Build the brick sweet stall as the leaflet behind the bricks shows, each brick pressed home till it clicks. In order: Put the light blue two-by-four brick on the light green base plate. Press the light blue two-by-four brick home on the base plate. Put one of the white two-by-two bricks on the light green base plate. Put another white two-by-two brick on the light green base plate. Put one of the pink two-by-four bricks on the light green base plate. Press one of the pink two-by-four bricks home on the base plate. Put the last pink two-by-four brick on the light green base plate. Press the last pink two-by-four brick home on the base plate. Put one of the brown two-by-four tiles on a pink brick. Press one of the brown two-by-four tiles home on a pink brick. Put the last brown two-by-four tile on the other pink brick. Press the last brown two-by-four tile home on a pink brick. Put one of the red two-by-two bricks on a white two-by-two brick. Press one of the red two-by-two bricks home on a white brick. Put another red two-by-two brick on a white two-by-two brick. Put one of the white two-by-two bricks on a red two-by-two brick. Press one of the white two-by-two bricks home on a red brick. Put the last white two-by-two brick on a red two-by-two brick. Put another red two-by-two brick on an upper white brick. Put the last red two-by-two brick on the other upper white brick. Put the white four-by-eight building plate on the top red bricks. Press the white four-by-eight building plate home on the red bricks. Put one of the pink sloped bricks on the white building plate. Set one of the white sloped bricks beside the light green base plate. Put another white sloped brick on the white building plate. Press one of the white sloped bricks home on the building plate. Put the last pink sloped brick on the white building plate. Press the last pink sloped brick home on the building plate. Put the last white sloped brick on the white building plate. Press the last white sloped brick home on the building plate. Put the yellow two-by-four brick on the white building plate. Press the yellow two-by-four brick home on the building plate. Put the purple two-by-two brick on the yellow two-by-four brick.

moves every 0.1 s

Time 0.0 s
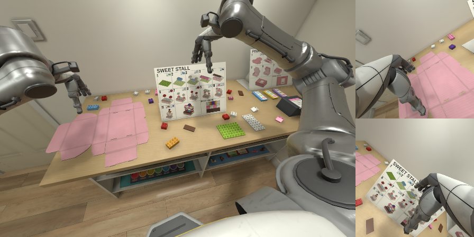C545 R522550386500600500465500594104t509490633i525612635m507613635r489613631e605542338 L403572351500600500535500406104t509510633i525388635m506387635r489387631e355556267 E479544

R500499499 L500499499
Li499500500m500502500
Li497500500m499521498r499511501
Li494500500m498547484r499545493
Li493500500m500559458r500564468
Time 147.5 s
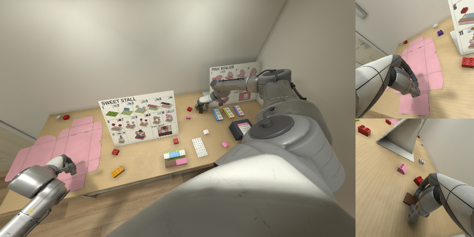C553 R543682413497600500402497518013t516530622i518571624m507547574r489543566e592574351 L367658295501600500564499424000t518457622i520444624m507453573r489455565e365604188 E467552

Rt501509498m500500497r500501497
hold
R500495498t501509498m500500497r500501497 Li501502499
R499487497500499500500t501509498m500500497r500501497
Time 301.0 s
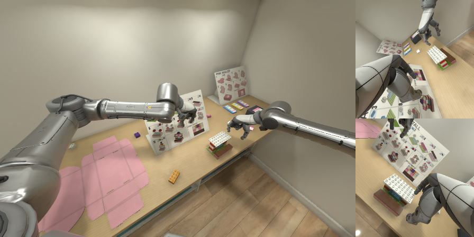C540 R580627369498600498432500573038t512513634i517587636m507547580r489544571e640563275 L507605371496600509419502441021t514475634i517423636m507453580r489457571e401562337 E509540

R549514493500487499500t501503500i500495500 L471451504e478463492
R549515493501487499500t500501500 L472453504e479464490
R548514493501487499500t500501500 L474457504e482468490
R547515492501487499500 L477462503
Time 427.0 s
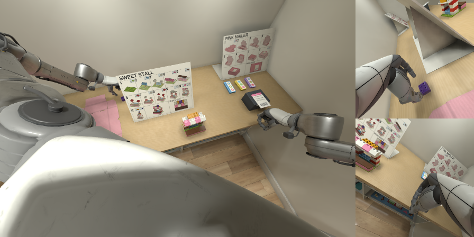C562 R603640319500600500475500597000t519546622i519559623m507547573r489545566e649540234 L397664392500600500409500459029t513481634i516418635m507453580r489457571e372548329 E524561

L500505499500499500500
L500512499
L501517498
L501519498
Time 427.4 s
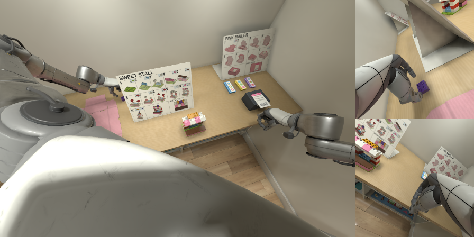C562 R603640319500600500475500597000t519546622i519559623m507547573r489545566e649540234 L397669392500600499409500458029t513481634i516418635m507453580r489457571e373552329 E524561

L501517498501499500500
L500513499
L500508499
L500504499
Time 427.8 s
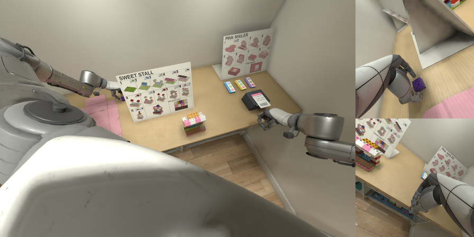C562 R603640319500600500475500597000t519546622i519559623m507547573r489545566e649540234 L397675392500600500410500457029t513481634i516418635m507453580r489457571e374557330 E524561

L501501499
hold
hold
Lt500499500i500501500
Lt501496500i500504500
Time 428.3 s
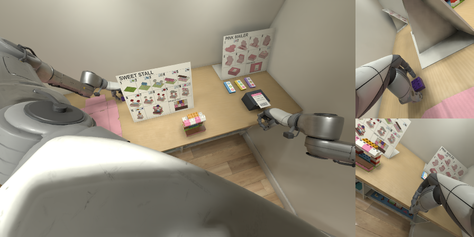C562 R603640319500600500475500597000t519546622i519559623m507547573r489545566e649540234 L397675392500600500410500457029t513481634i516418635m507453580r489457571e374558330 E524561

hold
Lt501496500i500504500
Lt501497500i500504500
Lt501497500
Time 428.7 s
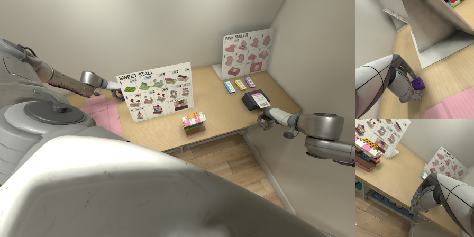C562 R603640319500600500475500597000t519546622i519559623m507547573r489545566e649540234 L397675392500600500410500457022t514476634i517423635m507453580r489457571e374558330 E524561

Lt501497500i500503500
Lt501497500i500503500
Lt501497500i500503500
Lt501497500i500503500
Lt500497500i499503500
Lt500501500i500499500
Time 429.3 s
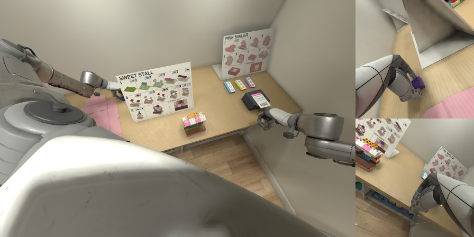C562 R603640319500600500475500597000t519546622i519559623m507547573r489545566e649540234 L397675392500600500410500457016t515472634i517427635m507453580r489457571e374558330 E524561

Lt500491498i501509498m500500499r500500499
Lt502480494i503520494m500500497r500500497
Lt503471490i504528490m500500496
Lt502473491r500500497
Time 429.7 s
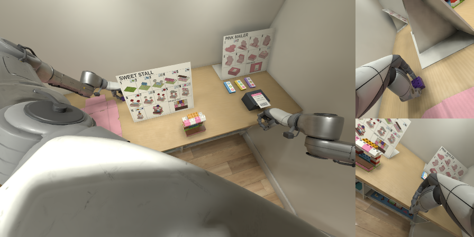C562 R603640319500600500475500597000t519546622i519559623m507547573r489545566e649540234 L397675392500600500410500457013t515470633i517429635m507453578r489457569e374558330 E524561

Lt502472491i504527490m500500497r500500497
Lt503473491m500500497r500500497
Lt503472490m500500497r500500497
Lt503472490m500500497r500499497
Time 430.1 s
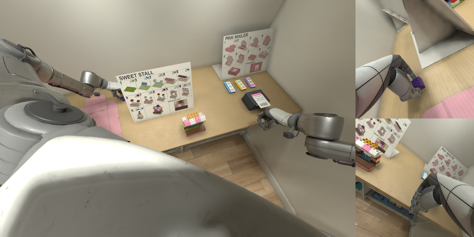C562 R603640319500600500475500597000t519546622i519559623m507547573r489545566e649540234 L397675392500600500410500457013t515470634i516429635m507453574r489457565e374558330 E524561

Lt502472490m500500497r500499497
L500499498t502473490m500500497r500499497
Lt502473490m500500497
Lt502473491m500499497r500499498
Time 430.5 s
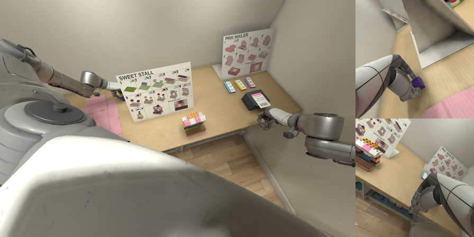C562 R603640319500600500475500597000t519546622i519559623m507547573r489545566e649540234 L397676392500600500410500457013t515470633i516429635m507453570r489455562e374558330 E524561

L500499499t502473491
Lt502473491m500499499r500498499
Lt502473490m500499499
L500494499t502473490
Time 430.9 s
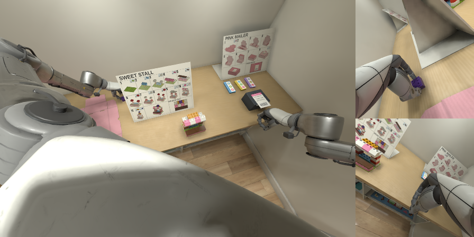C562 R603640319500600500475500597000t519546622i519559623m507547573r489545566e649540234 L397676392500600500410500457013t515470634i516429635m507452568r489454560e374558330 E524561

L500485498t502473491
L500473497t502473491
L500463495t502473491
L499455491t502473491
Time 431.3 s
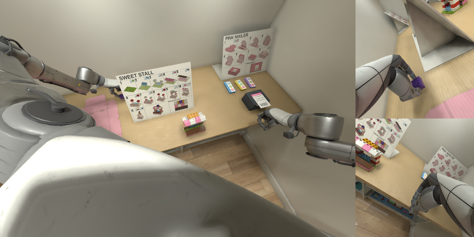C562 R603640319500600500475500597000t519546622i519559623m507547573r489545566e649540234 L397666391500600500410500457014t515470634i516429635m507451568r489453560e371549327 E524561

L496450484t502473491
L494449476499499500500t502472490
L492452467t502472490
L490458460500498499500t501472490
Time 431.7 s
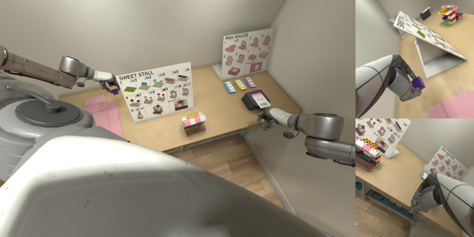C562 R603640319500600500475500597000t519546622i519559623m507547573r489545566e649540234 L395646383499600500410499456014t515470634i516429635m507451568r489453560e365532316 E524561

L488465454500498499500t501473491
L488471449499498499500t501473491
L488478446499498499500t501473491
L496483446499497500500t501472490e494475460
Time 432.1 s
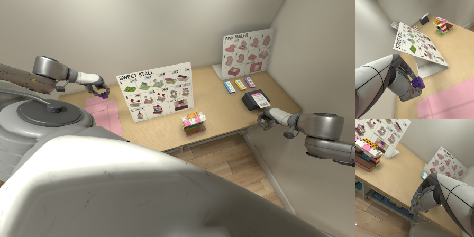C562 R603640320500600500475500597000t519546622i519559623m507547573r489545566e649540234 L391635366500600501411500454014t515470634i516429635m507451568r489453560e360517299 E524561

L511486448499497500500t501472490
L529489457499497499500t501472490
L543493468499497499500t501473491
L553496480t501473491
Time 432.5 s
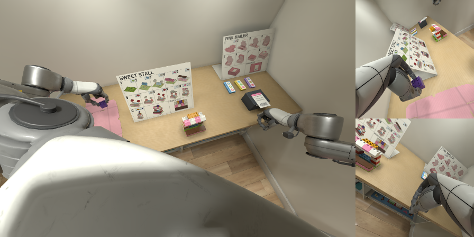C561 R603641320500600500475500597000t519546622i519559623m507547573r489545566e649540235 L400630346500600500414500449014t515470634i516429635m507451567r489453560e359511287 E524561

L558498488500498500500t501473491
L554500493t501472490
L547500497500499500500t501472490
L541501499500499500500t501473491e499520519
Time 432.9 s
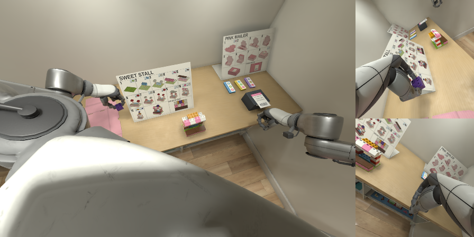C562 R603641320500600500475500597000t519546622i519559623m507547573r489545566e649540234 L421630343499600500415499447014t515470634i516429635m507451567r489453560e356518287 E524561

L538500501t501473491e504512529
L534501501500499499500t501473491e509505536
L532501502t501473491e512502538
L532502501t500473491e514502539
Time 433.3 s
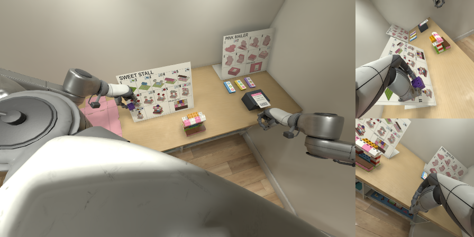C562 R603640320500600500475500597000t519546622i519559623m507547573r489545566e649540234 L436631344499600500416500446014t515470634i516429635m507451567r489453560e359521300 E524561

L540501503500499499500t500472491i505527490e519504546
L550502505t500472490e525509555
L557503507500499500500t500472490e530518558
L558504507t500473490e533521556
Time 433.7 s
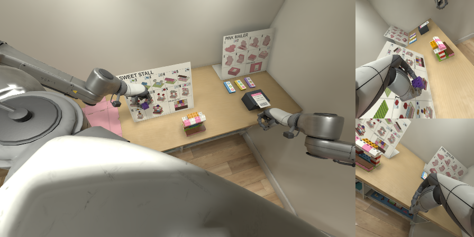C562 R603640320500600500475500597000t519546622i519559623m507547573r489545566e649540234 L455632347500600500417500445014t515470634i518429635m507451567r489453560e369525321 E524561

L557503507500499500500t500473490
L557503508t500473491
L557503508501499499500t500473491
L557503508t501473491e555512545
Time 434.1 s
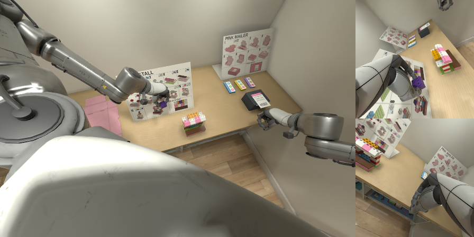C562 R602641319500600500475500597000t519546622i519559623m507547573r489545566e649540234 L479634350500600499417499444014t515470634i518429635m507451567r489453560e386533342 E524561

Rt500501500 L557502508t501473491e558509540
L557502509t501473490e558510534
Rt500501499 L557502508t501473490e556509529
L557501506t501473491
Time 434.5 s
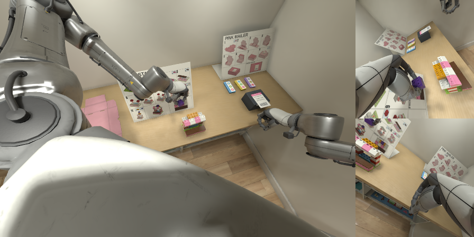C562 R602641319500600500475500597000t519545622i519559623m507547573r489545566e648540234 L502636354500600499418499443014t515470634i518429635m507451567r489453560e409536356 E524561

L557500505t501473491
L557499504501501500500t501473491e557502516
Rt500502500 L556495501500504500500t501473491e557495511
L550490496500507500500t501473491e549493506
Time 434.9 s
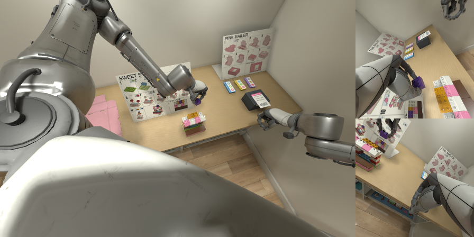C562 R602641319500600500475500597000t519545622i519559623m507547573r489545566e648540234 L526635355499600499416499445014t515470634i518429635m507451567r489453560e433536363 E524561

L520484484501510499500t501473491e518488501
L485480474501513499500t501473491
L462490470500514499500t502473491
L458507473499513499500t502473491
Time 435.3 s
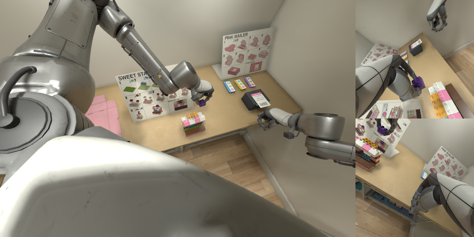C562 R602640319499600500475500597000t519545622i519559623m507547573r489545566e648540234 L526629347500600500408500460014t515470634i518429635m507451567r489453560e431531362 E524561

L469524481499509500500t502473490
L484532490500505500500t502473490e491528500
L494531495t502473491
L498524498t502473491
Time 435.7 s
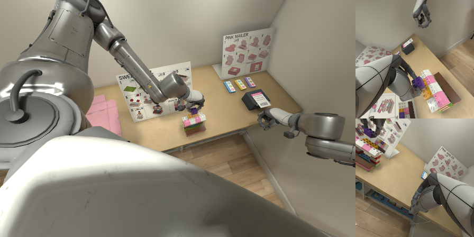C562 R602640319500600500475500597000t519545622i519559623m507547573r489545566e648540234 L518640342500600500405500468014t515470634i518429635m507451567r489453560e425541362 E524561

Rt500502499 L498513498t502473491
Lt502473491
Lt502473491
Lt502473491
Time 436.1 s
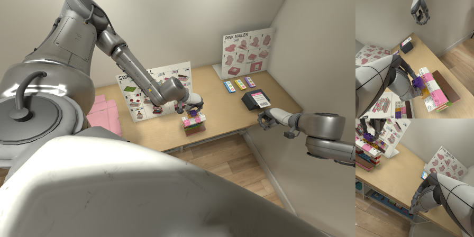C562 R602640319500600500475500597000t519546622i519559623m507547573r489545566e649540234 L518644342500600500405500468014t515470634i518429635m507451567r489453560e425545362 E524561

L500499500t502473490
Lt503473490
L500500500500499500500t503473490
Rt500503499 L500503501500496500500t503473491
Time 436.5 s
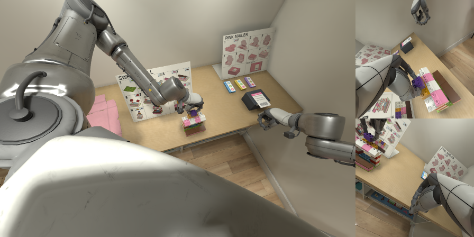C562 R602640319500600500475500597000t519546622i519559623m507547573r489545566e648540234 L518644342500600500405500468013t515470634i518429635m507451567r489453560e425545362 E524561

L500505501500495499500t503473491
L500506501t503473491
L499506500t503473491
L499504499t503473491
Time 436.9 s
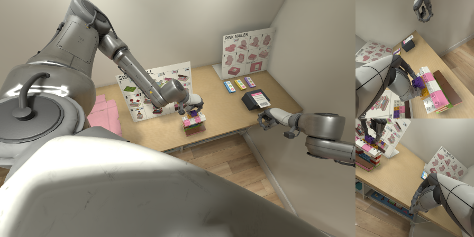C562 R602640319500600500475500597000t519546622i519559623m507547573r489545566e648540234 L518646342501600500407501464014t515470634i518429635m507451567r489453560e425549362 E524561

L499502499t503473491
L499501499t503473490
Lt503473490
L500500499t503473491
Lt503473491
L500501501t504473491
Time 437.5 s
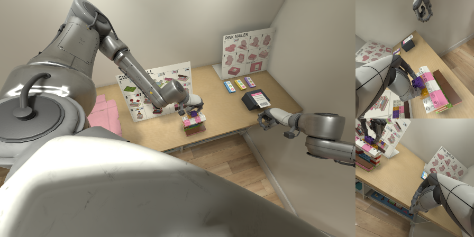C562 R602640319500600500475500597000t519546622i519559623m507547573r489545566e648540234 L519647342501600500407501464014t515470634i518429635m507451567r489453560e425549362 E524561

Rt500502499 Lt504473491
L498501502t504473491
L496501501t504473491
L496501499t504473491
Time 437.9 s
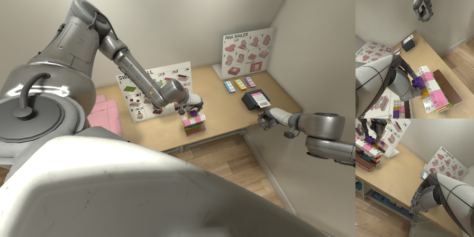C562 R602640319500600500475500597000t519546622i519559623m507547573r489545566e648540234 L518647343501600500407501464014t515470634i518429635m507451567r489453560e425549362 E524561

L497501496t504473490
L500500496t504473491
L501500497t504473491
L501500500t504473491
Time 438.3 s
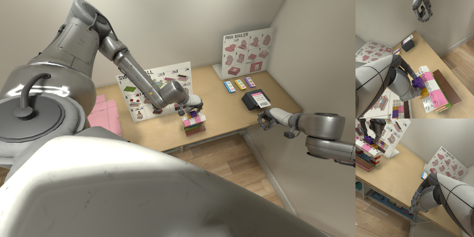C562 R602640319500600500475500597000t519546622i519559623m507547573r489545566e648540234 L518647342501600500407501464014t515470634i518429635m507451567r489453560e425550362 E524561

L499501501t504473490
L499503501
L499506500
L498508499
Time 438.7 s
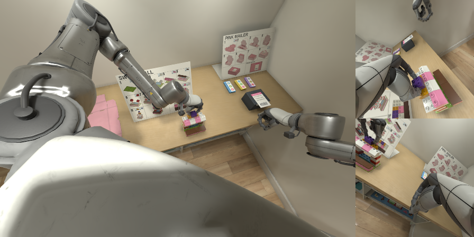C562 R602640319500600500475500597000t519546622i519559623m507547573r489545566e648540234 L518647343501600500407501464013t515470633i518429635m507451567r489453560e425550362 E524561

L498508498
L498507498
L498505499e505499501
L499501500t503473491e504497501
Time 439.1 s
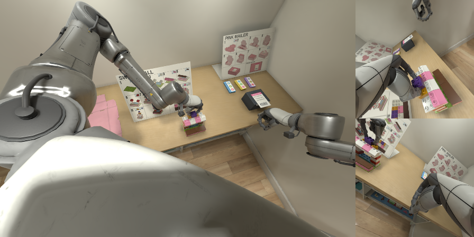C562 R602640320500600500475500597000t519546622i519559623m507547573r489545566e649540234 L518648342501600500407501464013t515470633i518429635m507451567r489453560e425551362 E524561

L499499500t503473491
L499499500t503473491
Lt503472491
Lt503472491
